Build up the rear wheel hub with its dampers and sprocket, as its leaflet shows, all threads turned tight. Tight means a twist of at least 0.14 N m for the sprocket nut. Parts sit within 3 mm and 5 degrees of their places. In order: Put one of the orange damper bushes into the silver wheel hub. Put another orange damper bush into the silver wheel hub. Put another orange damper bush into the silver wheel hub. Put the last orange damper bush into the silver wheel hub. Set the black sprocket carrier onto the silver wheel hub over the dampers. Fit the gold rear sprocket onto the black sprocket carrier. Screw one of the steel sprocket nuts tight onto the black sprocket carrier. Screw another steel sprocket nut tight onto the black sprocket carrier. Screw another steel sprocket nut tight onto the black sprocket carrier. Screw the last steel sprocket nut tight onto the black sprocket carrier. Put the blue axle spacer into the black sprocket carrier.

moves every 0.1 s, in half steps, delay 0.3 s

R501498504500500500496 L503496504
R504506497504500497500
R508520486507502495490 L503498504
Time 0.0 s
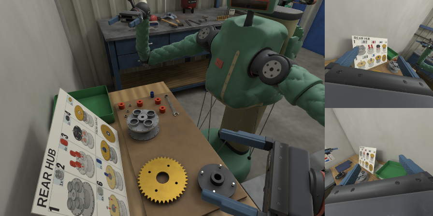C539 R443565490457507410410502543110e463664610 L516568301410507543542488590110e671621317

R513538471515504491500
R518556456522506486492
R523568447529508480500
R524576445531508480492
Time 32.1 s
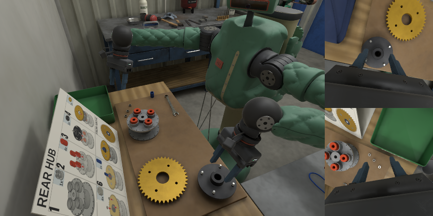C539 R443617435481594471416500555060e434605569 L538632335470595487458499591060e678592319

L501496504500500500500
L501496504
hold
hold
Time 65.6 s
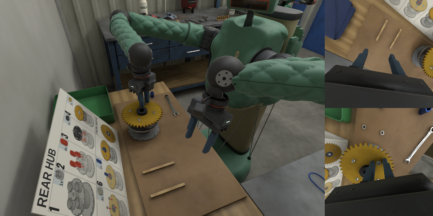C539 R475625412500600500541500591023e438573533 L520610344475595482440500580060e655551322

R502498502498384500500
R502498502498382500500
R500498502500384500500
R500498502500382500500e498524488
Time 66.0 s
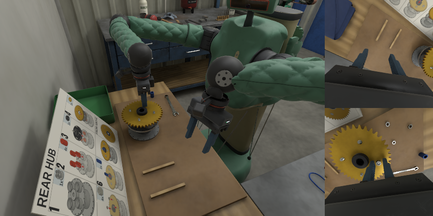C539 R475625412500600501460500592023e437578532 L520610344475595481439500580060e655551322

R500498502500384500500
R501496504500384500500
R503498504500382500500
R502498502498384500500
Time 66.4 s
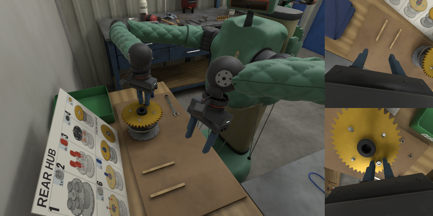C539 R475625412500600500406500533023e436582532 L520610344476595482440500580060e655551322

R500498502500382500500
R501498504500384500500e499520492
R501496504500382500500
R501496504500384500500
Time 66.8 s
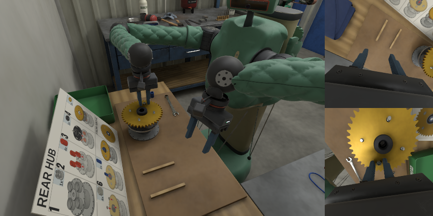C539 R475625412500600500412500452023e435588531 L520610344475595482440500580060e655551322

R502498502500384500500
R502498502500382500500
R500498502500380500500
R501498504500380500500
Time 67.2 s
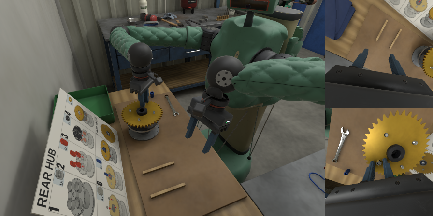C539 R475625412500600500475500403023e435591530 L520610344475595481439500580060e655551322

R501498504500384500500e501514492
R501496504500382500500
R500496502500386500477
R502498502500422500500
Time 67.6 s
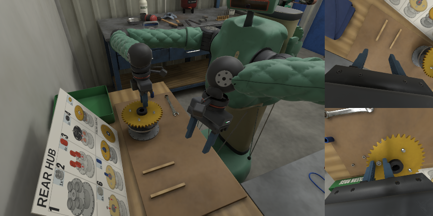C539 R475625412500600500556500417023e435594530 L520610344475595482439500580060e655551322

R500498502500466500500
hold
R501496504500502500500
R501496504500538500500
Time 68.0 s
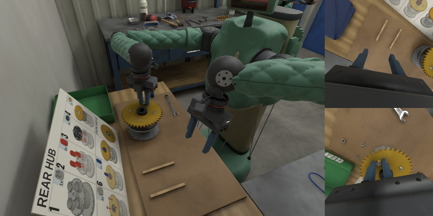C539 R475625412500600500595500469012e435596529 L520610344475595482440500580060e655551322

R501496504500582500500
R501496504500608500500
R501496504500614500500
R500496502500618500500e502482498
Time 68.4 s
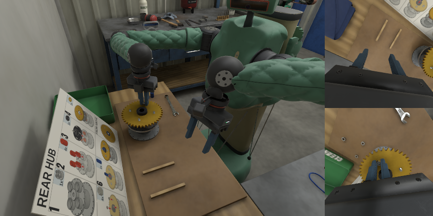C539 R475625412501600500589500454012e435595529 L520610344475595482439500580060e655551322

R500496502500614500500
R500496502500616500500
R503498504500616502500
R503496504500616500500
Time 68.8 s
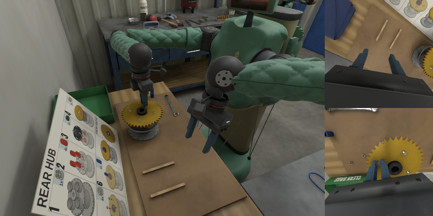C539 R475625412501600500528500404012e435592530 L520610344475595481440500580060e655551322

R502496502500616500500
R500496502500616500500
R500496502500616500500e503484493
R501496504500616500500
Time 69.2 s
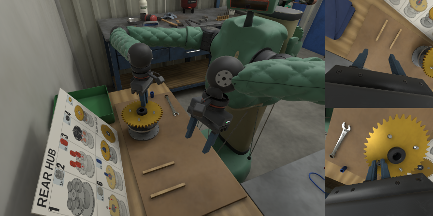C539 R475625412500600500448500415012e435589531 L520610344475595482440500580060e655551322

R501496504500616500500
R501498504500616500500
R501496504500614500500e504480497
R501496504500614500500
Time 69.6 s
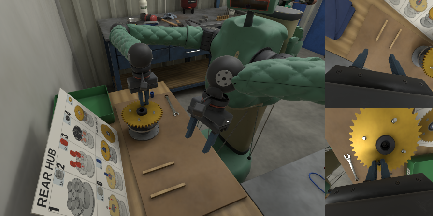C539 R475625412500600500402500480012e436585532 L520610344475595482439500580060e655551322

R500496502500616500500
R500496502500618500500
R500496502500616500500
R501496504500616500500e505476495
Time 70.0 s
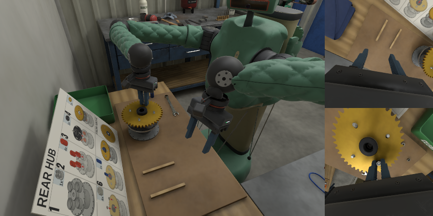C539 R475625412500600500419500558012e436580532 L520610344475595482439500580060e655551322

R501496504500618500500
R503496504500616500500
R503496504502616500500
R501496504502616500500
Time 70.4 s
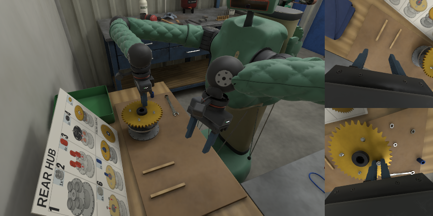C539 R475625412500600500487500599012e437575533 L520610344476595482440500580060e655551322

R500496502500592500500
R500496502500560500511
R500496502500528500500
hold
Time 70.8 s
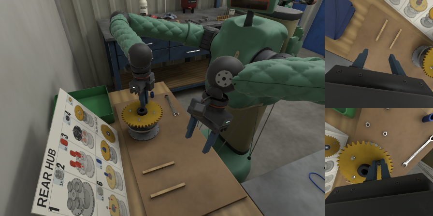C539 R475625412500600500563500578012e438570534 L520610344475595482439500580060e655551322

R501498504500502500500
R503498504500500500500
R503498504500470500500
R500496502500426500500e498518488
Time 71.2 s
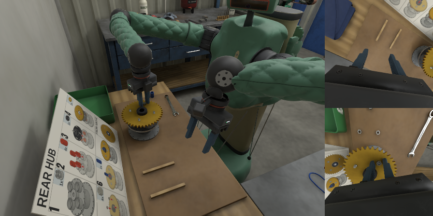C539 R475625412500600500576500565023e438569534 L520610344475595482439500580060e655551322

R500498502500396500500
R500498502500386500500
R501498504500384500500
R501498504500382500500
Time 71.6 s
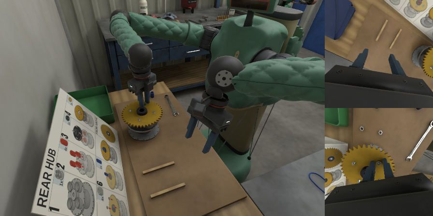C539 R475625412500600500551500586023e438572533 L520610344475595482440500580060e655551322

R503496504498384500500
R502498502498384500500e496526491
R500496502500382500500
R500498502500382500500
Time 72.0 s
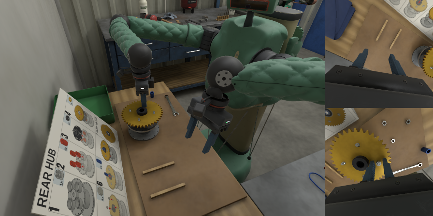C539 R475625412500600501472500596023e437578532 L520610344475595481440500580060e655551322

R500498502500384500500
R501496504500384500500
R503498504500382500500
R502498502498382500500e498524490
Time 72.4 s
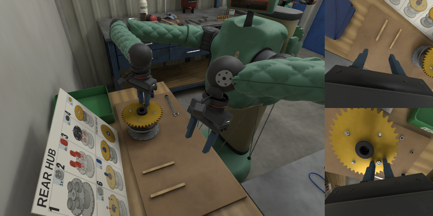C539 R475625412500600500410500544023e436583532 L520610344475595482440500580060e655551322

R500498502498382500500
R501498504500384500500
R501498504500382500500
R500496502500384500500
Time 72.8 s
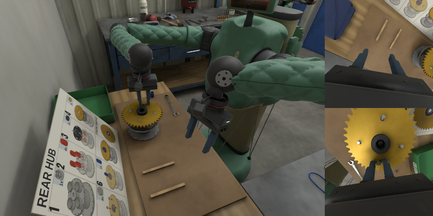C539 R475625412500600500407500463023e435587531 L520610344475595482440500580060e655551322

R500498502500384500500
R502498502500384500500e500516490
R503496504500384500500
R501496504500382500500
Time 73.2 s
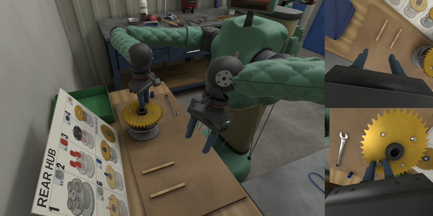C539 R475625412500600500465500406023e435591530 L520610344475595482439500580060e655551322

R501496504500382500500
R500498502500384500500
R502498502500382500500
R500498502500404500477
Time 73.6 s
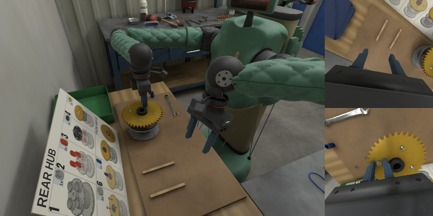C539 R475625412500600500545500411023e435594530 L520610344475595481440500580060e655551322

R501496504500446500500
hold
hold
hold
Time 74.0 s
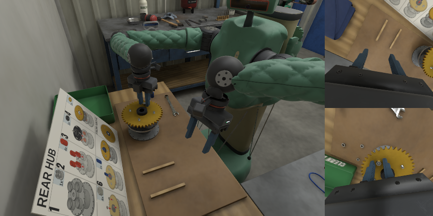C539 R475625412500600500593500464021e435597529 L520610344475595482440500580060e655551322

hold
hold
hold
R500498502500546500505e501492496
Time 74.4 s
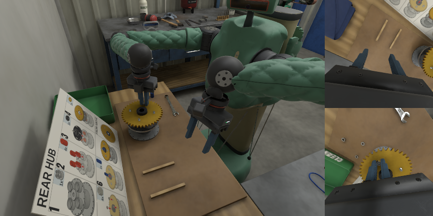C539 R475625412500600500594500466012e435597529 L520610344475595481439500580060e655551322

R500498502500592500500
R500498502500614500500
R500498502500614500500
R500498502500616500500
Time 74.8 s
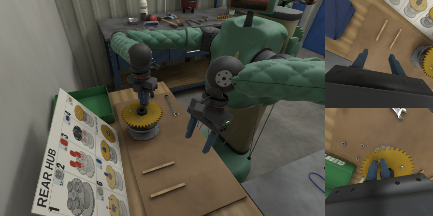C539 R475625412500600500579500439012e435595529 L520610344475595481440500580060e655551322

R500498502500614500500
R500498502500614502500
R500498502500616502500
R500498502500616500500e502484498
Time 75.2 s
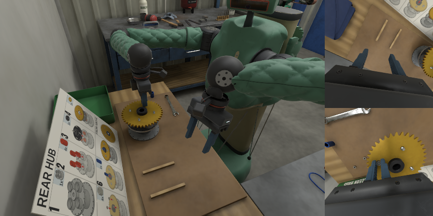C539 R475625412501600500510500400012e435592530 L520610344475595481440500580060e655551322

R500498502498614500500
R501498504498616500500
R503498504500614500500
R503498504500614500500
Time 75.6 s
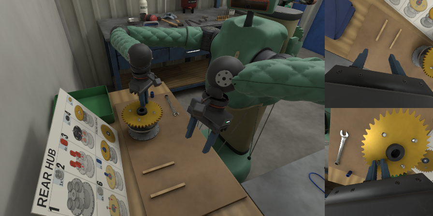C539 R475625412500600500434500425012e435588531 L520610344475595481439500580060e655551322

R503498504500616500500
R501498504500616500500e504478497
R501498504500614500500
R501498504500616500500
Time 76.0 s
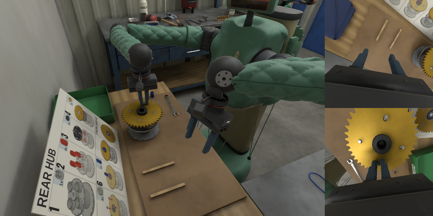C539 R475625412500600500400500498012e436585532 L520610344476595482439500580060e655551322

R501498504500616500500
R501498504500616500500
R503498504500614500500
R503498504500616500500
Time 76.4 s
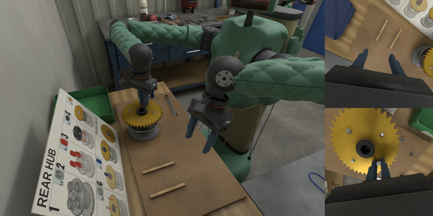C539 R475625412500600500431500572012e436580532 L520610344475595482439500580060e655551322

R501498504502614500500e506476491
R501498504502614500500
R501498504500608500500
R500498502500572500500
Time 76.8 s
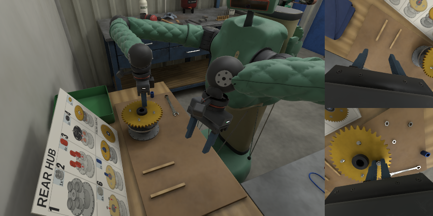C539 R475625412500600500505500600012e437575533 L520610344476595481439500580060e655551322

R500498502500530500500
R500498502500508500505
hold
hold
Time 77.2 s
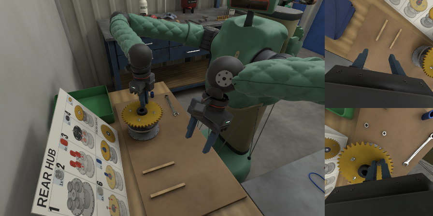C539 R475625412500600500553500585013e438572533 L520610344475595481440500580060e655551322

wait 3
R500498502500500500510
R500498502500500500509
hold
hold
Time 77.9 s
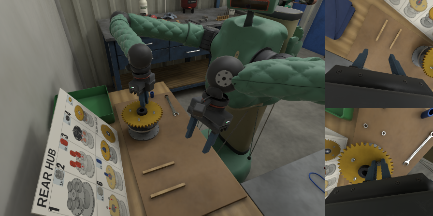C539 R475625412500600500553500585023e438572533 L520610344475595481440500580060e655551322

R501486504500498500500
R501470504500494500500
R494466511498474500500
R483472528498442500500
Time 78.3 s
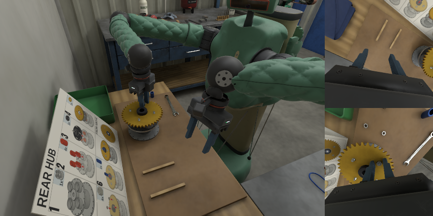C539 R475625412500600501553499585022e438572533 L520610344475595481439500580060e655551322

R468490547500416500500
R456506561500402500500
R451518568500398500500e487542563
R448520570500396500500
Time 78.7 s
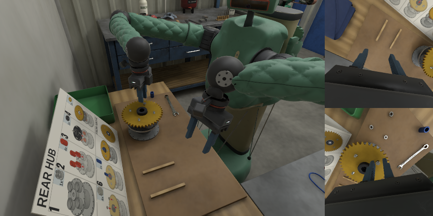C539 R471620417500600500520500598022e437573539 L520610344475595482440500580060e655551322

R448520570500396500500
R450522570500396500500
R455530563500396502500
R463540553500396502500e498542547
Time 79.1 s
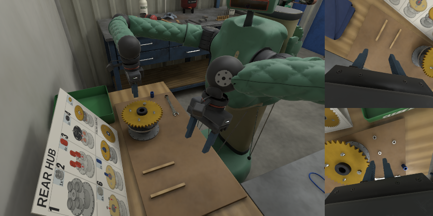C539 R461624431500600500449500586022e435581554 L520610344475595482440500580060e655551322

R476554535500398500500e498542533
R487568519500400500500
R495570507500416500500
R501554504500446500500
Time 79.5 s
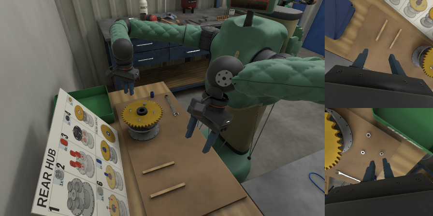C539 R453633441500600500405500530022e434589565 L520610344475595481439500580060e656551322

R503530504500472500500
hold
hold
R500496502
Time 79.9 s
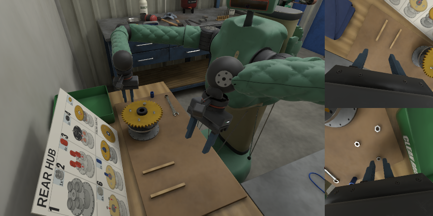C539 R452645442500600500401500487022e434597566 L520610344476595482440500580060e656551322

hold
hold
hold
R500510502
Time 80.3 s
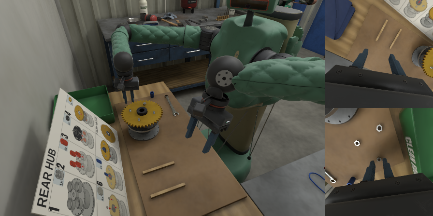C539 R452645442500600500401500486022e434597566 L520610344475595482440500580060e655551322

R500522502500502500500
R501528504
R500524502
R500514502
hold
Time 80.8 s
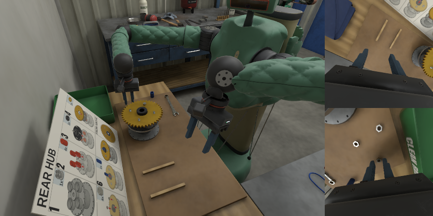C539 R452648442500600500401500487022e434599566 L520610344475595482440500580060e655551322

hold
R503496504498500500478
hold
R500498502
